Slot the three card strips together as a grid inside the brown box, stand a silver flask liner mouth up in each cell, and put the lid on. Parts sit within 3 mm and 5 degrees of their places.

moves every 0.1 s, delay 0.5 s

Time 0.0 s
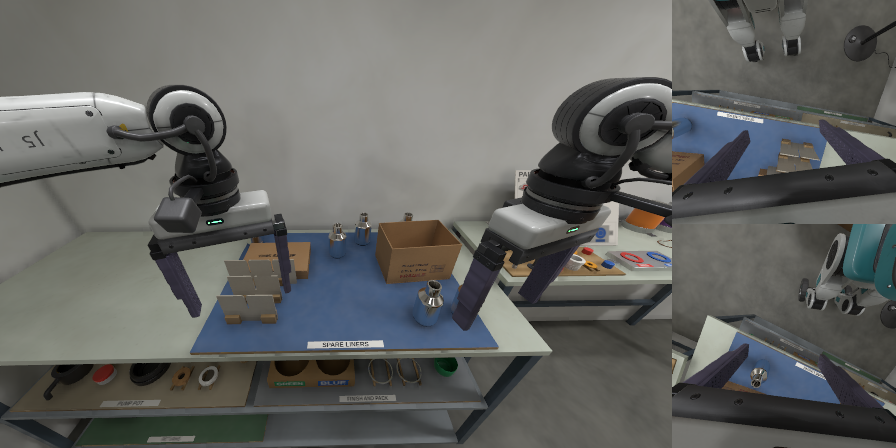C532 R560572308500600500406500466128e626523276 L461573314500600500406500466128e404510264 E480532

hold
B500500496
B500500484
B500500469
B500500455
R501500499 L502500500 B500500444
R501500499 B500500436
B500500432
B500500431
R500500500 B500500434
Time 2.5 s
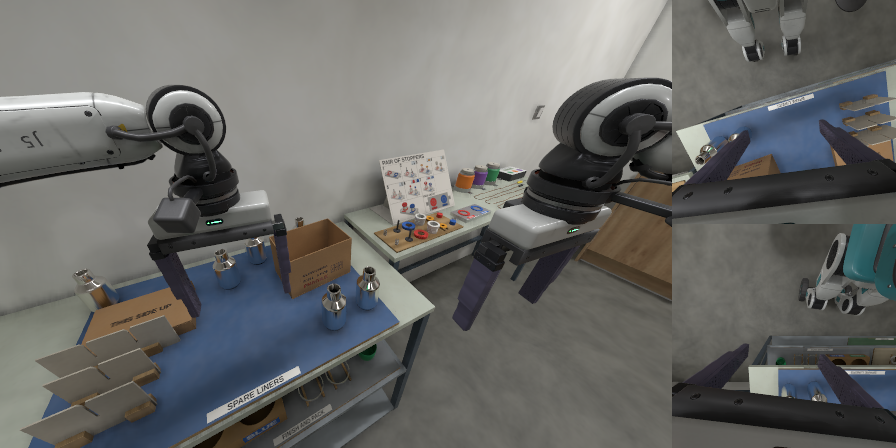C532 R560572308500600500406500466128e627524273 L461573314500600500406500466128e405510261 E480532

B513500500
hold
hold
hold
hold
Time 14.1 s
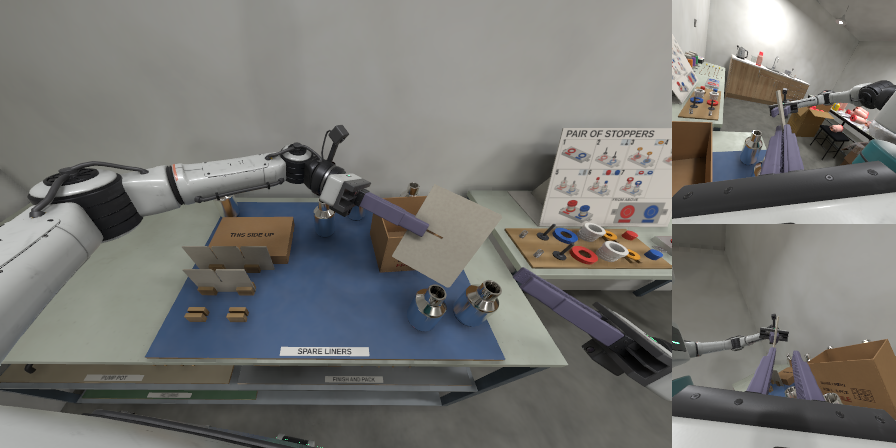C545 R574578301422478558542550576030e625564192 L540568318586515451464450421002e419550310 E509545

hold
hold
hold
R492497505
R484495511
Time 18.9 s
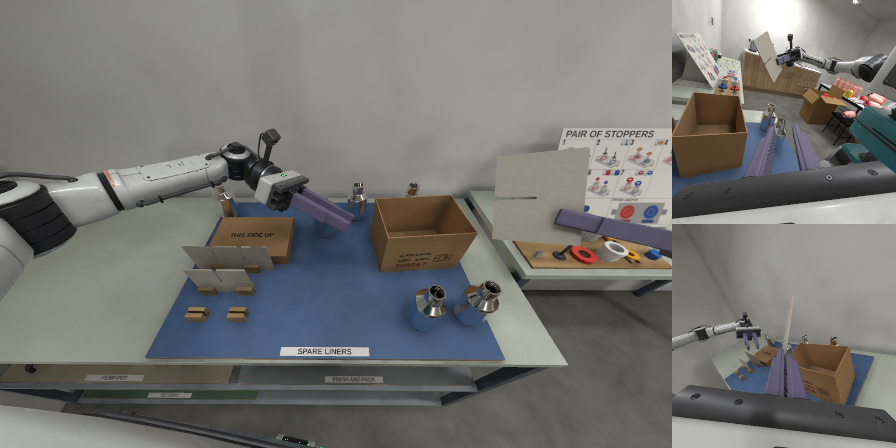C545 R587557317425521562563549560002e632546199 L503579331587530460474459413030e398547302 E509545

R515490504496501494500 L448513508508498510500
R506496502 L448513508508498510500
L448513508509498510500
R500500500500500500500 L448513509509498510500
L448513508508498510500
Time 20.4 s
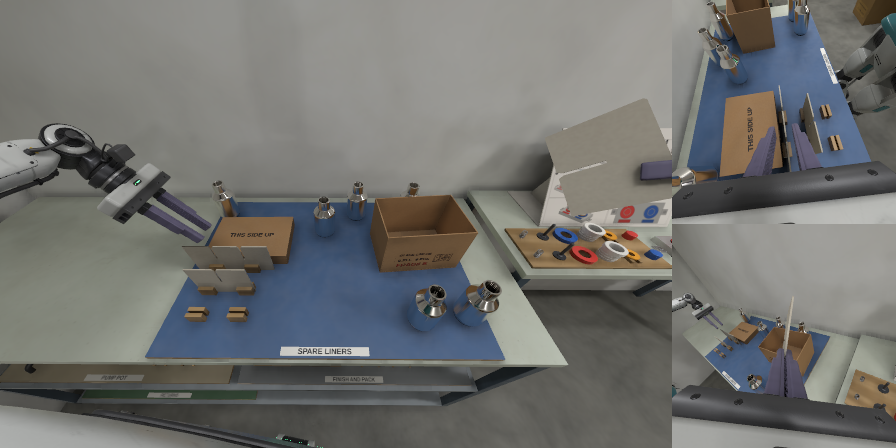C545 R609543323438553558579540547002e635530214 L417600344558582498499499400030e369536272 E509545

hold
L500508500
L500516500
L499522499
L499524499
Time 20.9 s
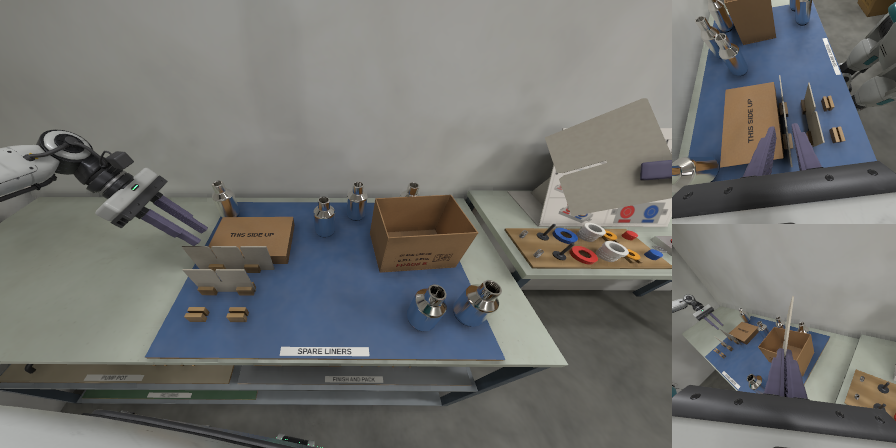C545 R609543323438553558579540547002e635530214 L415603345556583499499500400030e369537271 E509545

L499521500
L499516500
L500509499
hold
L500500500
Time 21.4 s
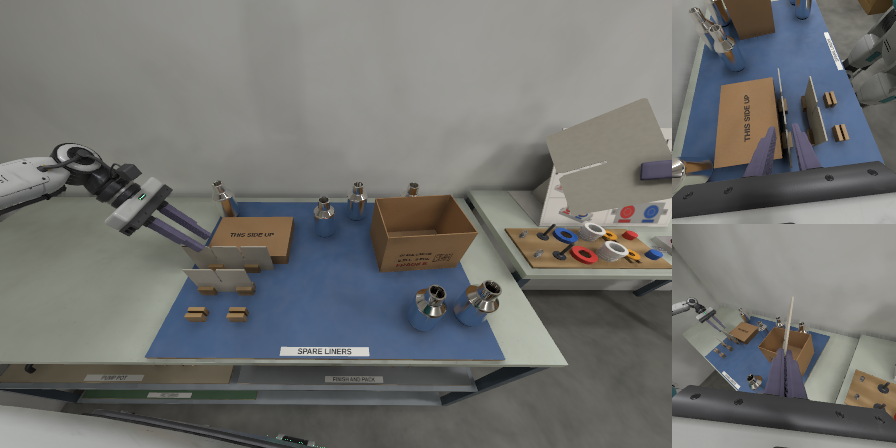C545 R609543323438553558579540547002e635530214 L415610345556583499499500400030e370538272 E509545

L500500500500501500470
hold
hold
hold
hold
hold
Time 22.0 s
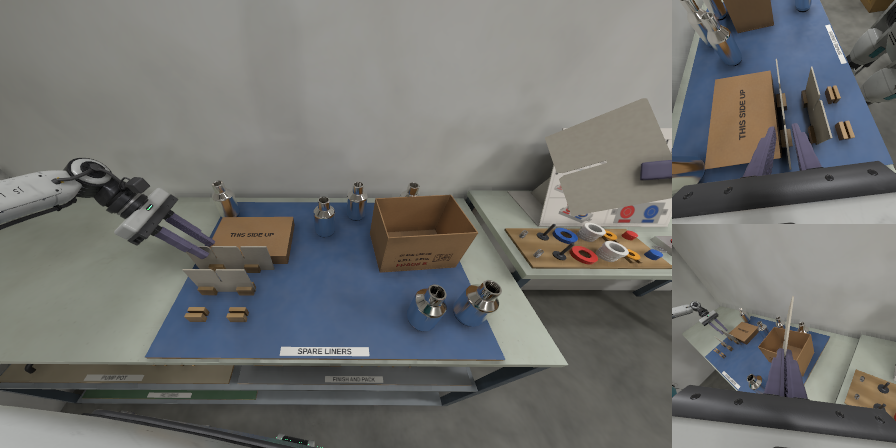C545 R609543323438553558579540547002e635530214 L415616345556583499499500400030e370540273 E509545

hold
hold
L499489500
L500476500
L500464500
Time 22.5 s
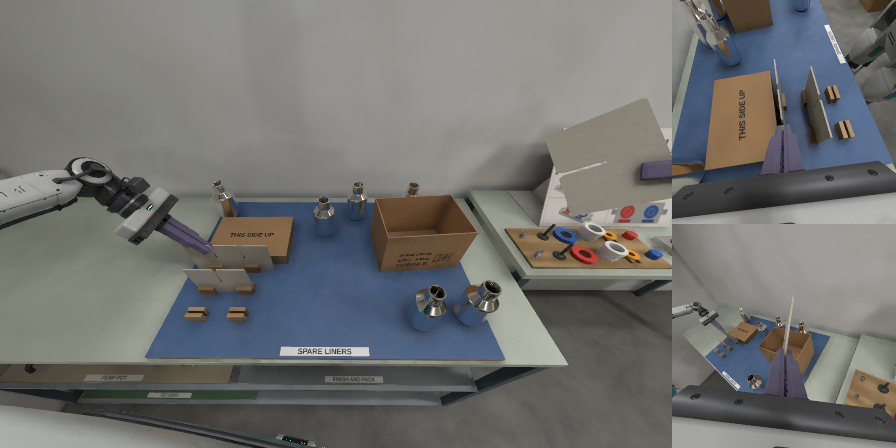C545 R609543323438553558579540547002e635530214 L415616345556583499498500400002e370540273 E509545

L500456500
L500452500
L501451500
L501452500e501488499
L500455500
L500464500
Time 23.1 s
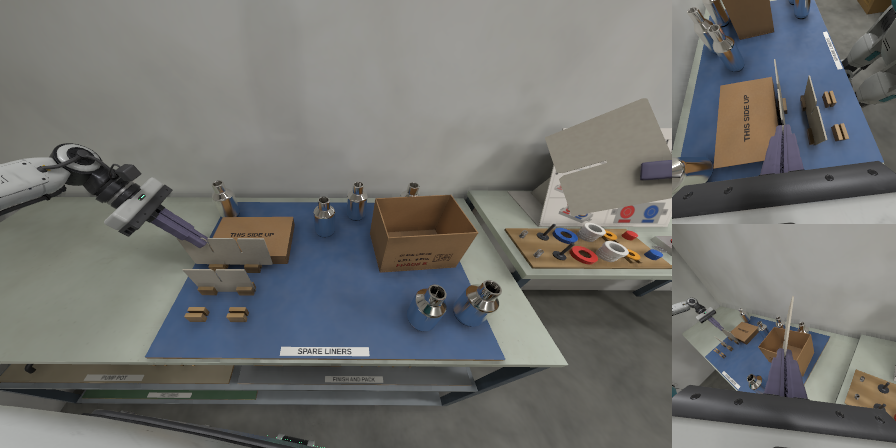C545 R609543323438553558579540547002e635530214 L414607345556583499499500400002e369538272 E509545

L500476500
L500488500
hold
hold
hold
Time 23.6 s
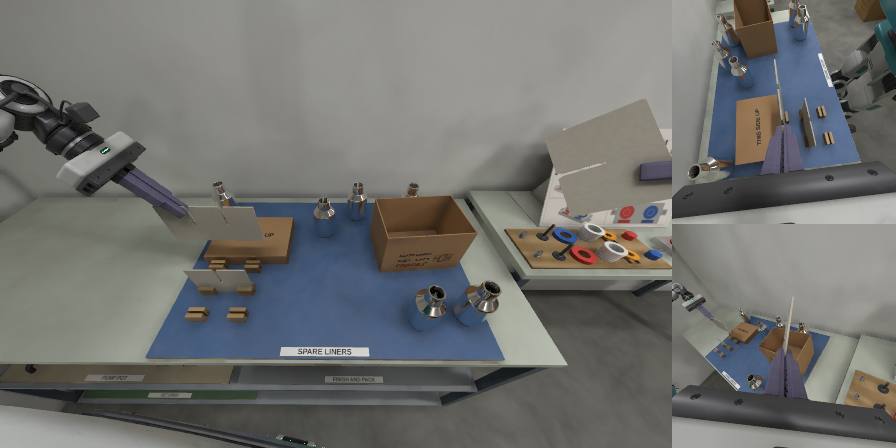C545 R609543323438553558579540547002e635530214 L414581345556583499499500400002e369533271 E509545

hold
R488501501498500497500 L514500502500499500500
R475503503495501493500 L529500504500498500500
R464503506492502489500 L541500505500498500500
R455503506491502488500 L550499506501497500500
R452503506490502487500 L554499506501497499500e509494514
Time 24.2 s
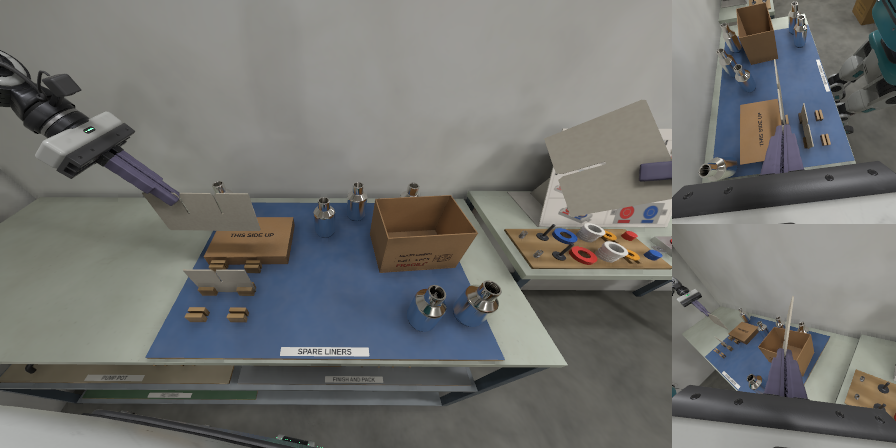C545 R609543323438553558579540547002e635530214 L414574345556583499498500400002e370531272 E509545

R454503505490502487500 L555499506500497499500
R463503505493502490500 L554498507500497499500
R475502503495501493500 L554499507500497499500
R488500501 L555499506500497500500
L555499506500497500500
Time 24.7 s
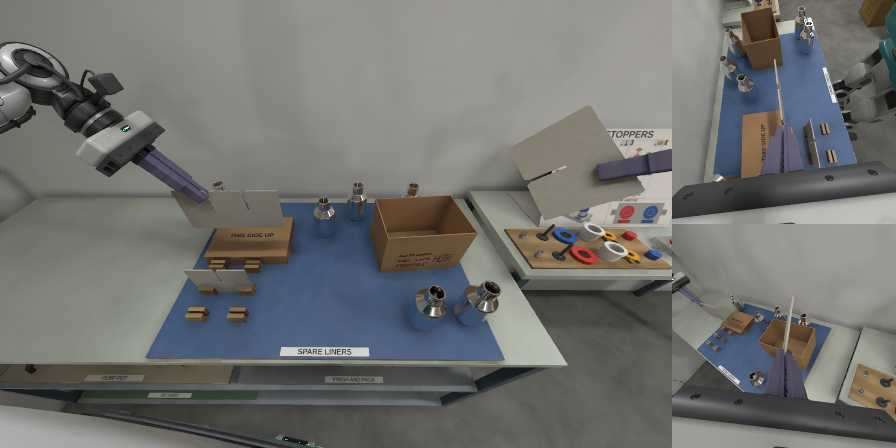C545 R594544325448568553585533541002e634524218 L431574347555583501502500400002e372531275 E509545

R500500500 L555498507501497499500e525493524
L554498507501497499500e527492523
L553499507501497500500e531491523
L553500506500497500500e535492523
L554499506500497499500e536493521
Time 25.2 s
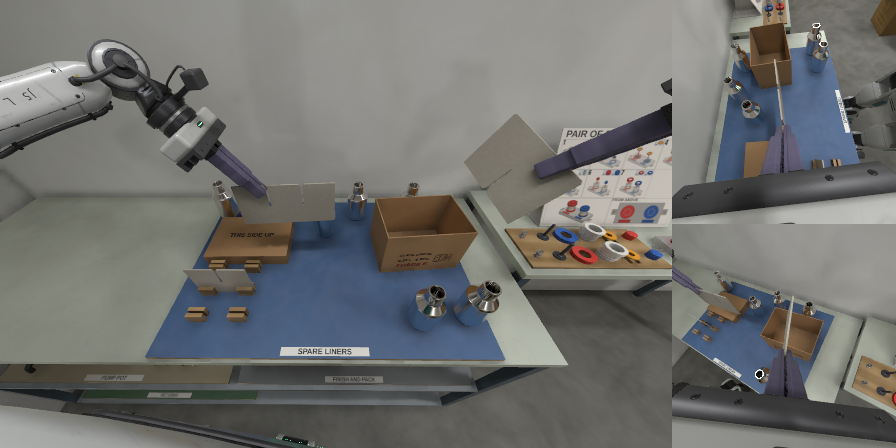C545 R577545327463581545591522535002e630509229 L462573350555583504508499400002e381528287 E509545

L554498507501497499500
L554499507501497500500
L554499507500497500500
L554499507500497499500
L554498507501497499500
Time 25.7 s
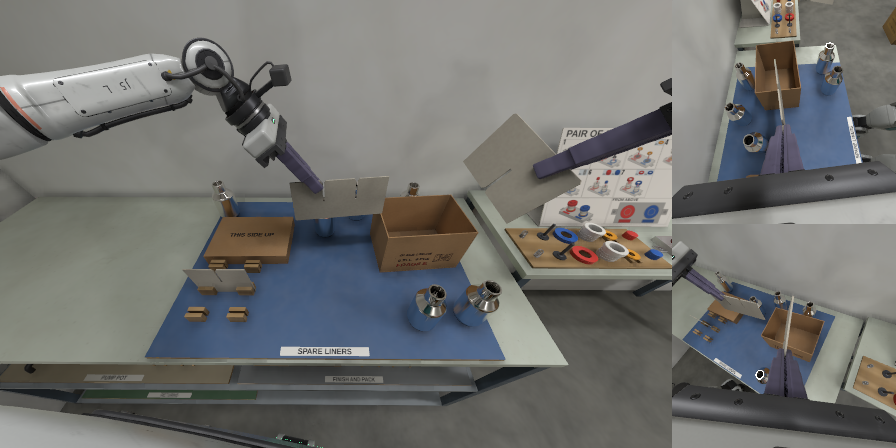C545 R576545327462581545591523536002e630509229 L492573354555583507513499401002e398523301 E509545

L553499506501497500500
L551500506501497500500
L538505505
L523509503501498499500
L509507502
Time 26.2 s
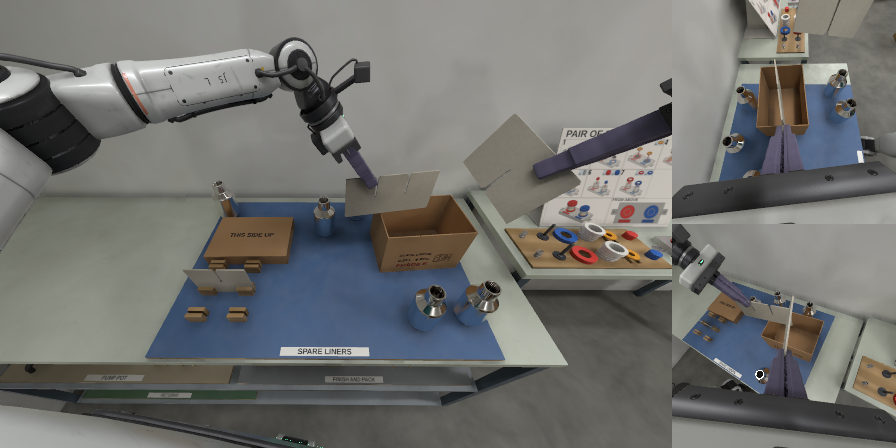C545 R576545327462581545591523536002e629509229 L523572357555583509518499402002e422521310 E509545

hold
hold
L500500500
L500501500
L499505501
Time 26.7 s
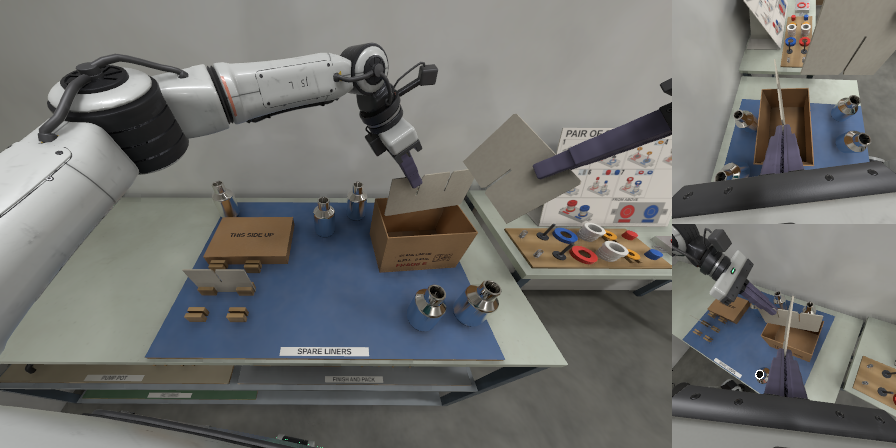C545 R576545327462581545591523536002e629509229 L546574360554583513523500403002e445522312 E509545

R500502501500500499500 L497510501
R498509509498501497500 L498514501500501500500
R495517518496501495500 L499518501499503500500
R492526527494501492500 L499526503499508500500
R491532534493502490500 L499533505500511500500
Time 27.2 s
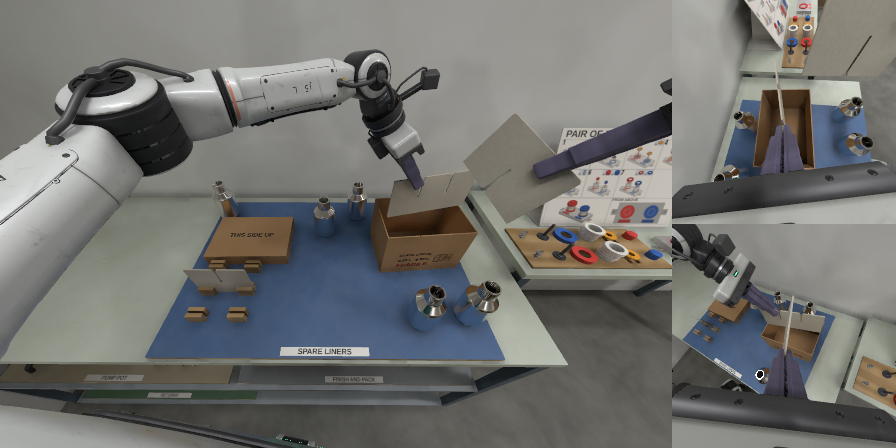C545 R576545327462581545591523536002e630509229 L546575360555583513523500403002e445522312 E509545

R490534537493502489500 L500537504501509500500
R490534536493502489500 L500539502501505500500
R491534536493502489500e463498551 L500540501
R491532534494502489500e467513549 L499540501500500500500
R493528524496501492500e482526537 L499535500
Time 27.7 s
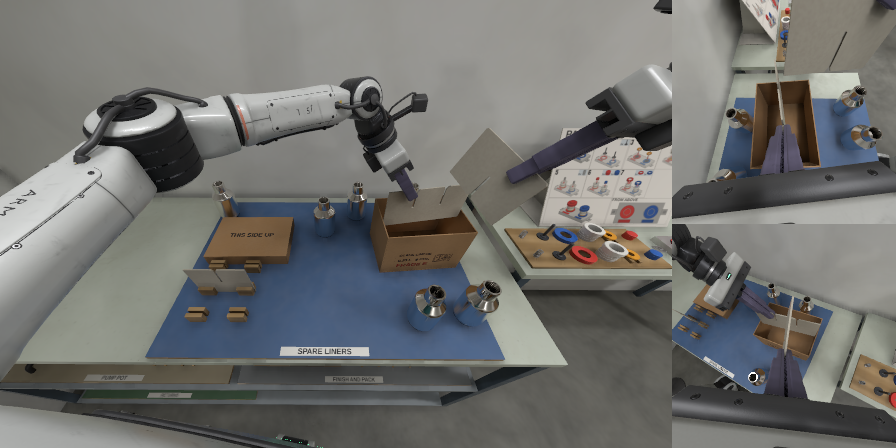C545 R574554336471588538593516533002e625504239 L545586361555583507514499401002e446528313 E509545

R497522513498501496500e496529521 L500528500
R500512505e502519509 L501519499
L501511499
L499504501
L499501500
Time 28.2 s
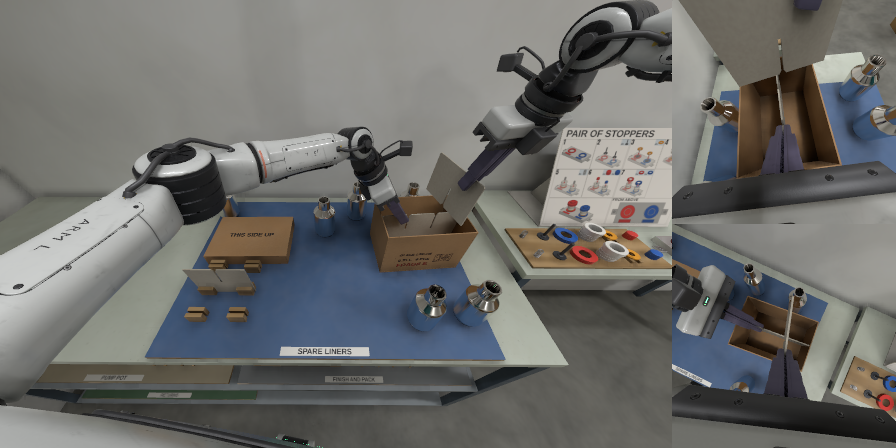C545 R568573355491596526596501529002e606501267 L545608362556583504508500400002e450541312 E509545

L500500500
hold
R501499499
R504492493502500501500
R509485484505500502500e518487475
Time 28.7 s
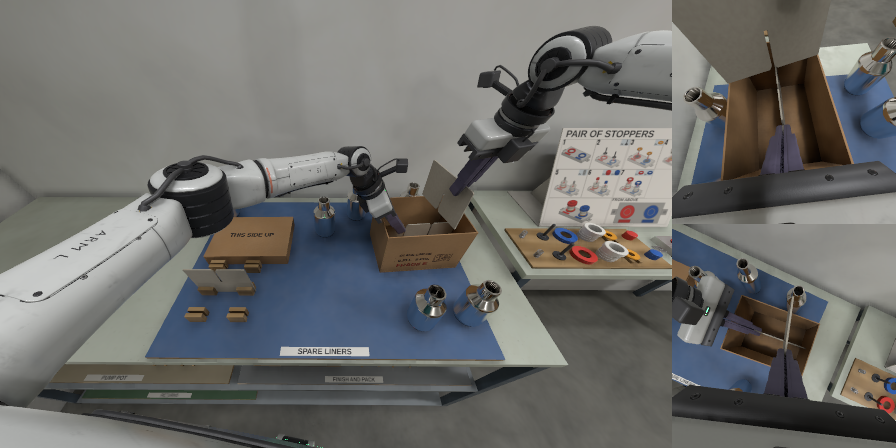C545 R568577357493596525596500528002e605509272 L545615362556583504508500400002e451547312 E509545

R515482473508500504500e530487459
R518483464510500505500e537492445
R520487459512500506500e539504438
R520490457512500506500
R520492457511499506500
R521491458511499506500
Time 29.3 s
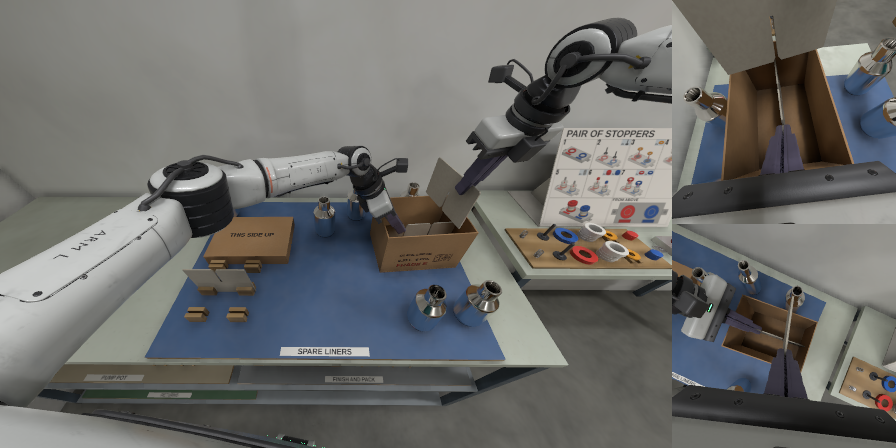C545 R570574354492595529596500528002e610506267 L545615362556583504508500400002e451547312 E509545

R521491459512500506500
R520492460511500505500
R516494468508500503500
R512496478506500502500
R507498489
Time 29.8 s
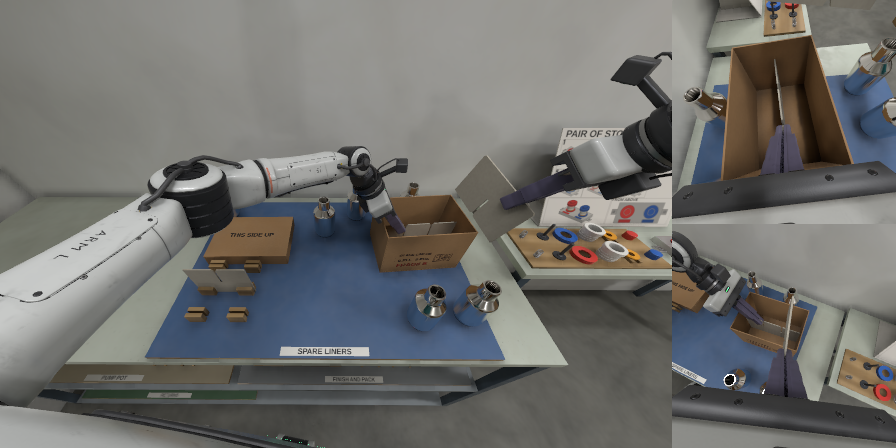C545 R581567332482584550596504529002e630512232 L545615362556583504508500400002e451547312 E509545

R503500496
hold
R500500500500500500500
hold
hold
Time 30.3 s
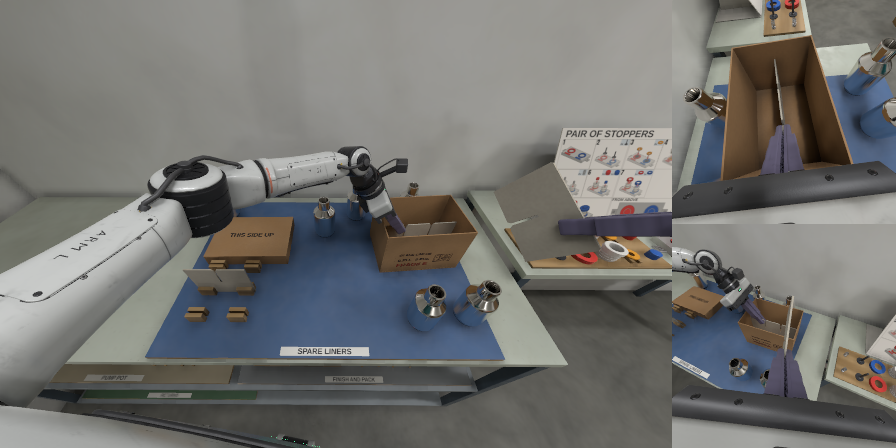C545 R590562313475571566595506530002e634543204 L545615362556583504508500400002e451547312 E509545

hold
Re500505502
R501500500e500511503
Re499511506
Re499511506
Re499512506
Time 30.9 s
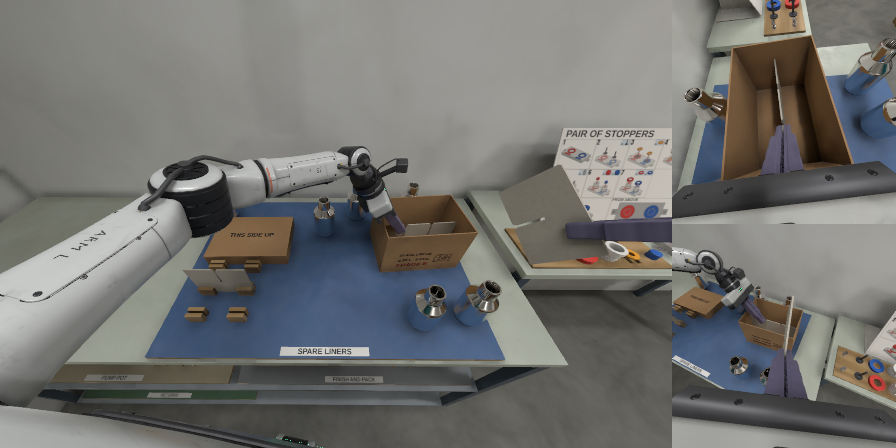C545 R591562312475571566595506530002e633544203 L545615362556583504508500400002e451547312 E509545

Re498514509
Re497517511
Re497519510
Re496520512
Re494523516
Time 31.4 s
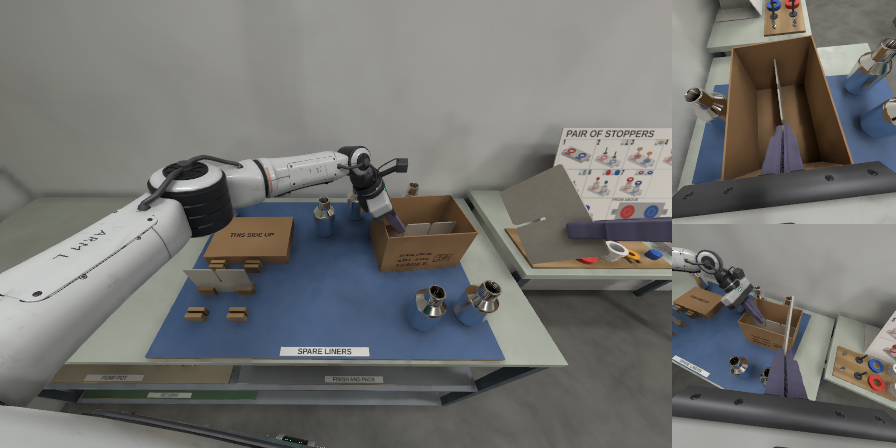C545 R591562312475571566595506530002e633549206 L545615362556583504508500400002e451547312 E509545

Re492525519
Re490525521
R499500501e492519517
Re497507507
hold
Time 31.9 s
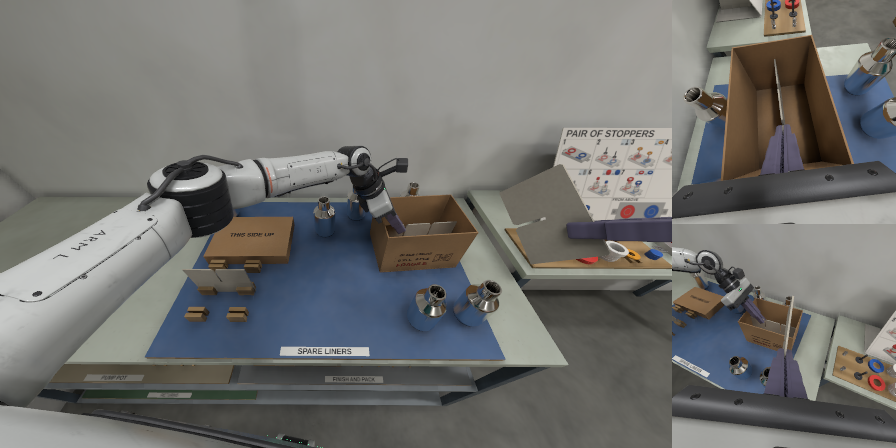C545 R591562312475571566595506530002e631558211 L545615362556583504508500400002e451547312 E509545

hold
R495502510497499499500
R489505520494499498500
R489505524493501497500e507475528
R489505524494501497500e496494541
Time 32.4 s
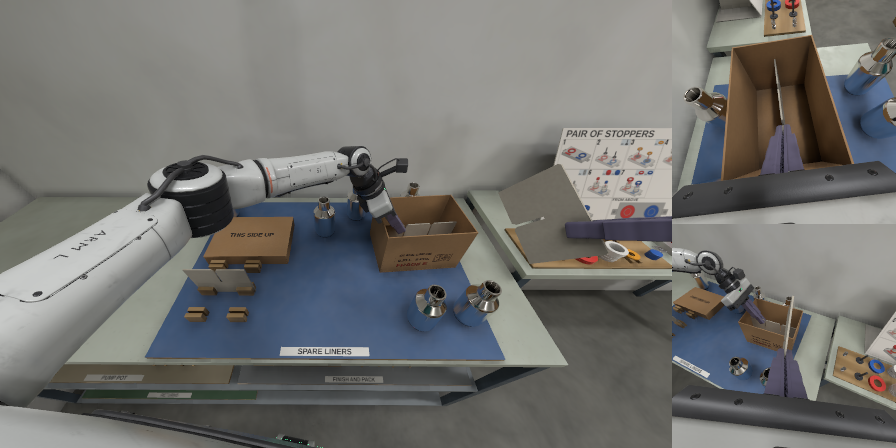C545 R591562312475571566595506530002e628569220 L545615362556583504508500400002e451547312 E509545

R488505525494500497500e488505548
R486506529492500496500e484500553
R482508536489500495500e478492560
R479509540488500494500e476481559
R478509542488500494500e476471552
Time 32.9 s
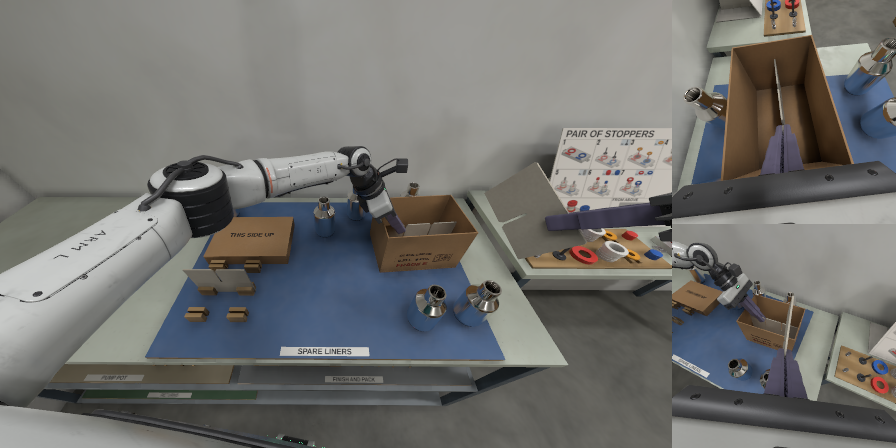C545 R587564319477577560595506529002e631559227 L545615362556583504508500400002e451547312 E509545

R480510541489500494500e472473546
R481514540489500495500e465480543
R483517533491500496500
R488517523494501497500
R494513513498501498500
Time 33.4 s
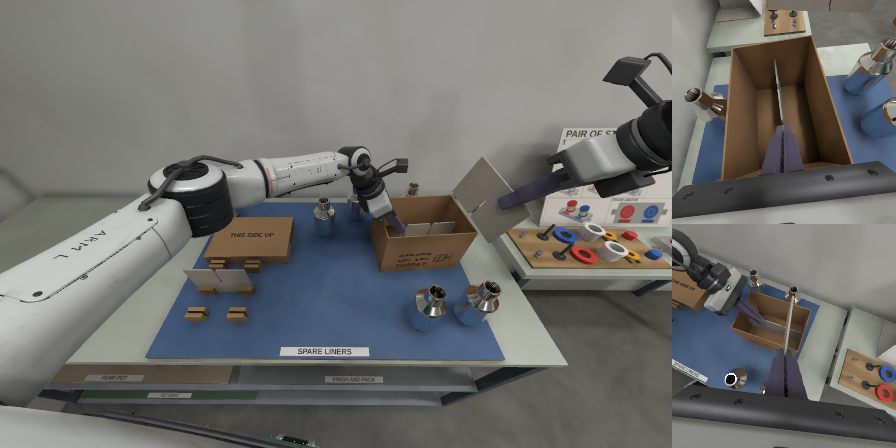C545 R578568337484588544596503529002e621556258 L545615362556583504508500400002e451547312 E509545

R498506505
R500502501500500500500
hold
hold
R501505501
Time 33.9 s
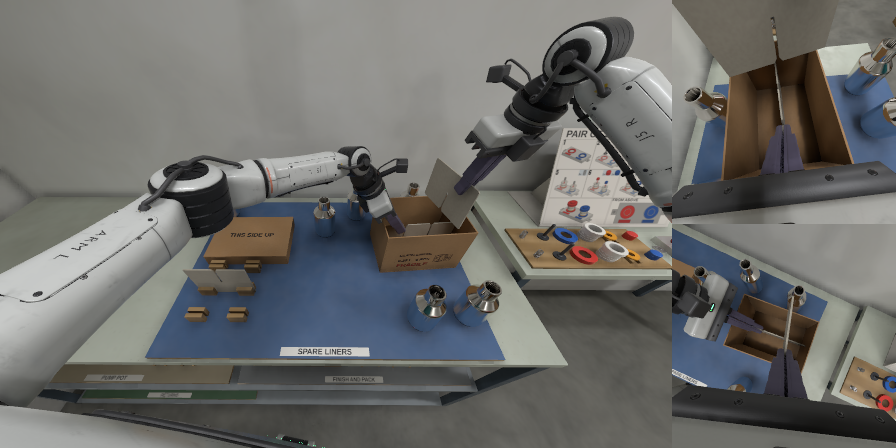C545 R569576356492596525596500528002e604546279 L545615362556583504508500400002e451547312 E509545

R502511501
R501515501500502501500
R499516500500505501500
R498521500500509500500
R497527499500513500500
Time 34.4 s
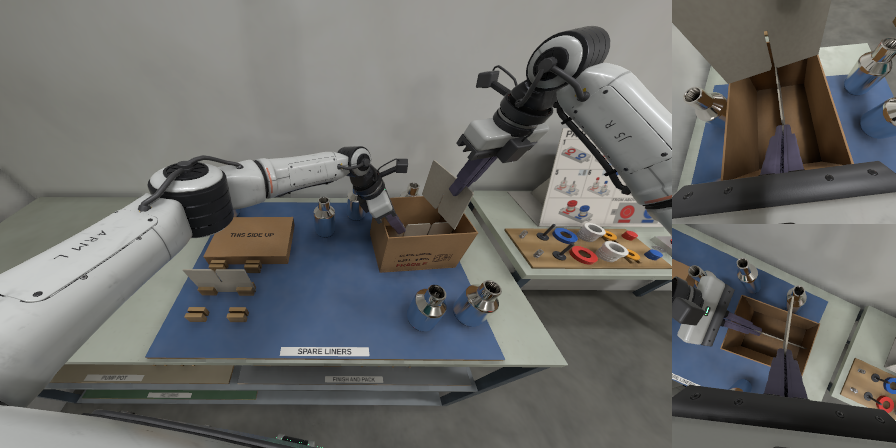C545 R568577357493597525596499528002e602546280 L545615362556583504508500400002e451547312 E509545

R497533499500511500500
R498535500500508500500
R499531500
R499526500
R500525500
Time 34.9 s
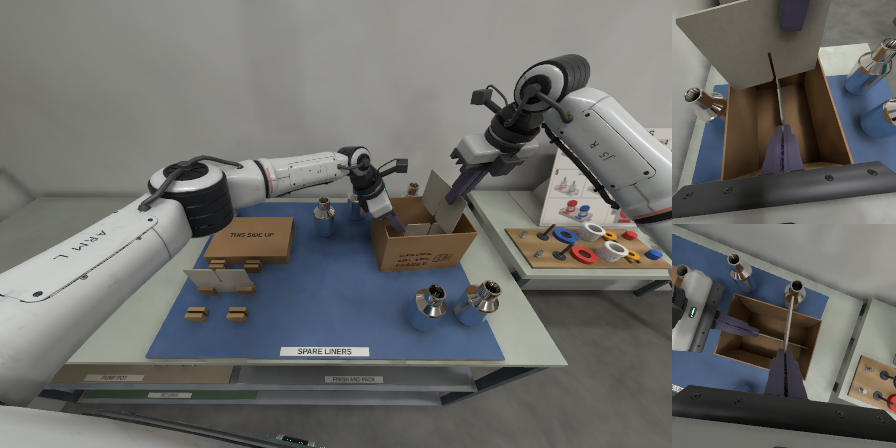C545 R568586358495597525598500520002e603550279 L545615362556583504508500400002e451547312 E509545

R500525500
R500525500
R500525500
R500519500
R499511500
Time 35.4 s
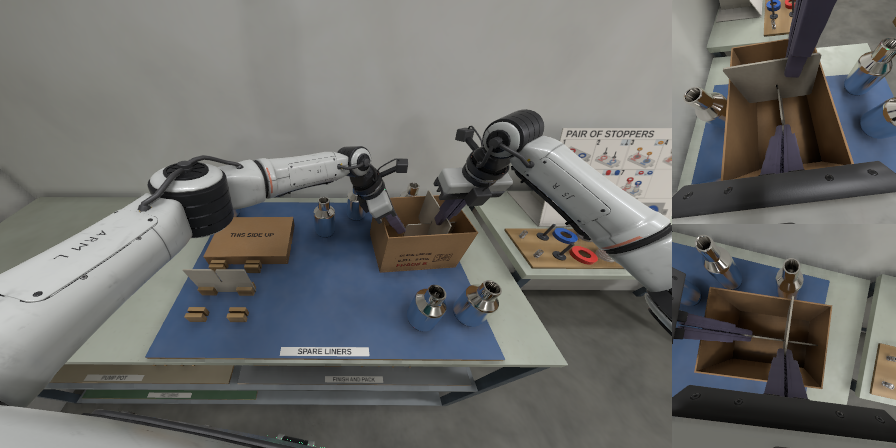C545 R567603357498597526600500508002e603559276 L545615362556583504508500400002e451547312 E509545

R500505500
hold
hold
R500500500500500500514 L500500500500501500514
hold
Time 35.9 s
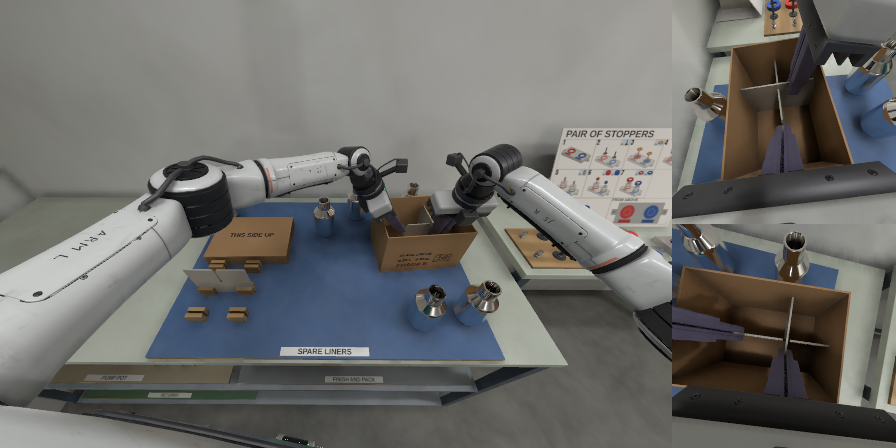C545 R567616357498597526600500508002e602564274 L545615362556583504508500400002e451547312 E509545

hold
hold
R500498500 L500498500
R500487500 L500488500
R500474500 L500474500
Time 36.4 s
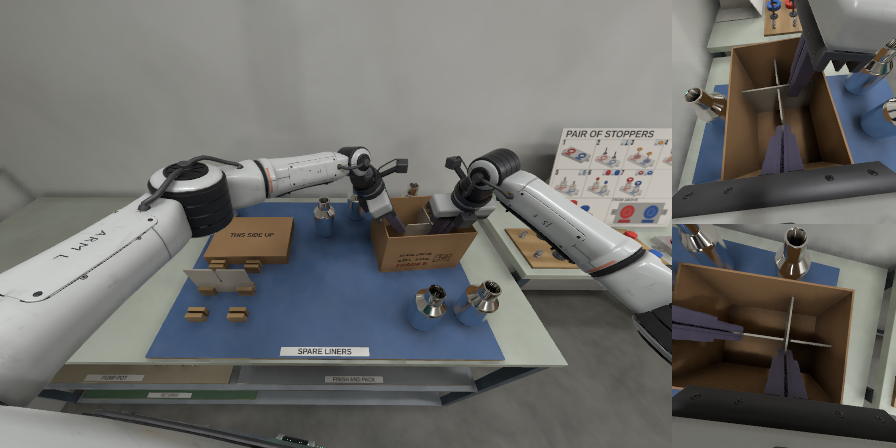C545 R567617357498596526600500508002e602565274 L545615362556583504508500400002e451547312 E509545

R500461499 L499460500
R500454497501500501500 L495454498499500501500
R501465491506499506500 L479464494499500503500
R502480484510497511500e528511470 L462479489500501505514e463475503
R502488480511496514500 L453493486500501507500
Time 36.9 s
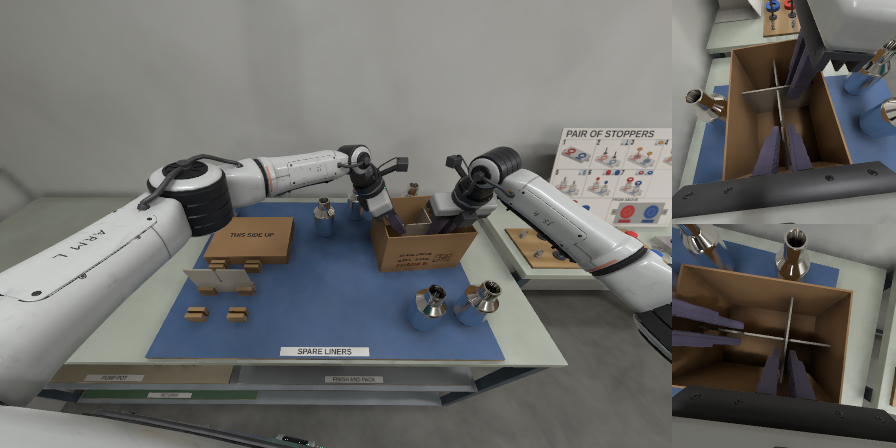C545 R567615357498596526600500508016e603564274 L545613362556583504507500400016e450546312 E509545

R501489479511495514514 L449501484499501508500
R501490479512495513500 L447506484499501508500
R501491480512496513500 L447506485499502508500
R501491480511496514500 L447506484499502508500
R502491479511496514500 L447505484499501508500
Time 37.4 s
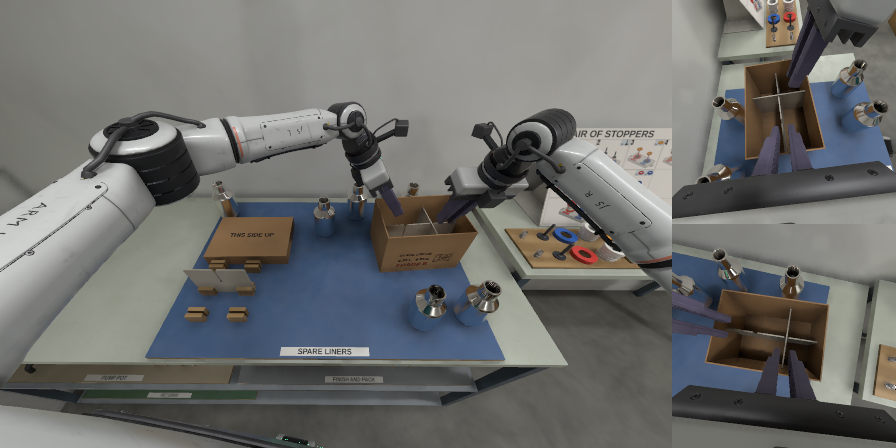C545 R567597353489593534599508510016e610560269 L536594360552585504507500400016e440532313 E509545

R502492479512495513500 L447505484499501508500
R501493478512495513500 L447505484499502508500
R502494478511496514500 L447505484499502508500e469493484
R502494479511496513500 L449505485499501508500
R502495483510496511500e507473468 L456504487499501507500
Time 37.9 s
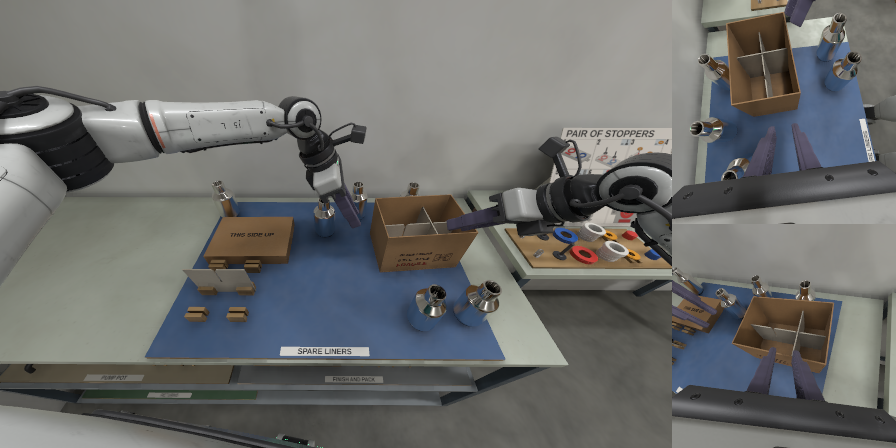C545 R568591342463577552593529523030e625564243 L508596351540592503505501400030e417527310 E509545

R502496486508497509500e504478477 L464503490499501506500
R502496487507498509500 L468503491499501505500
R500496485508497510500e494516477 L464503490500501506500
R501496482509496510500e485542472 L458503488500501507500
R504495479510496511500e477552470 L454503486499500507500
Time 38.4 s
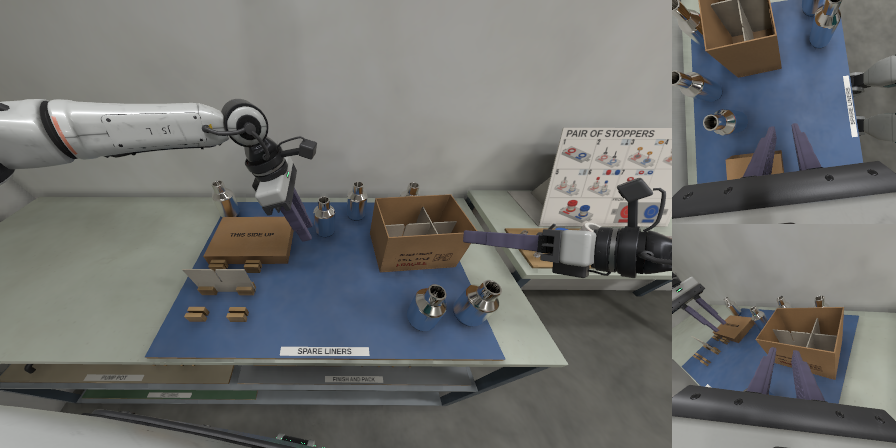C545 R569587330442552563581544538030e632555216 L479598342526596502503501400030e398524301 E509545

R505494477511496513500e472550472 L451503485499501507500
R504493477512496514500 L449504485499501508500
R503493477512496513500 L448504485499501508500
R503493476512495513500 L455506487500501507500
R503493476512495513500 L470510491500501505500
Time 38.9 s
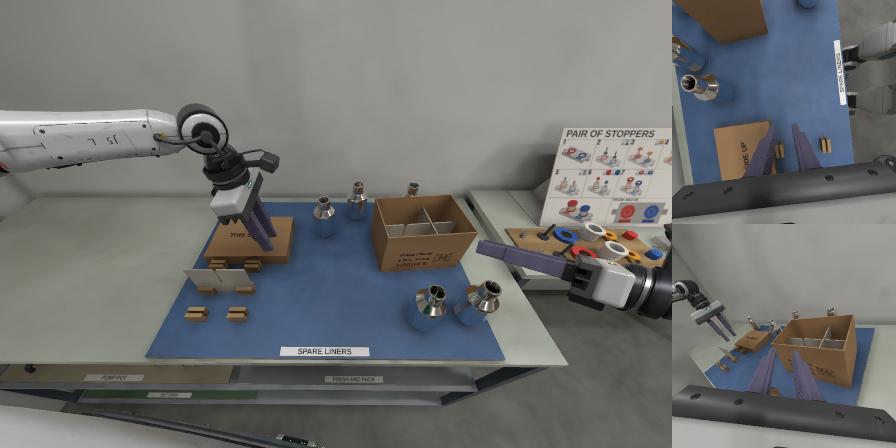C545 R570584321431530566570551551030e630558203 L458600336516599501501501400030e386524292 E509545

R504494479511496512500 L484511495499500503500
R503495484508497509500
R502497490505498506500
R501499496
hold
